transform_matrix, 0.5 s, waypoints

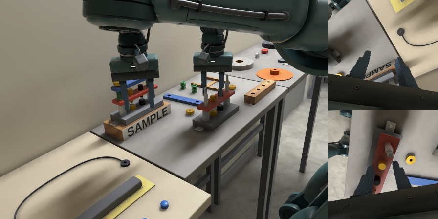R 381 29 99, 1 0 -100, 87 49 1, 38. L 430 289 152, 0 0 -100, 71 71 0, 51. Base. Camera -59 717 456, 61 -65 -45, -75 -66 -7
right matrix: -0.493 0.870 0.005 0.381 0.870 0.493 0.001 0.029 -0.001 0.005 -1.000 0.099; gripper: 0.038
left matrix: -0.706 0.708 0.001 0.430 0.708 0.706 0.004 0.289 0.002 0.003 -1.000 0.152; gripper: 0.051
base: 0.000 0.000 0.000

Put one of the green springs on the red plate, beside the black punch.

right matrix: -0.491 0.871 0.005 0.454 0.871 0.491 0.002 -0.032 -0.001 0.005 -1.000 0.111
left matrix: -0.706 0.708 0.001 0.430 0.708 0.706 0.004 0.289 0.003 0.003 -1.000 0.152
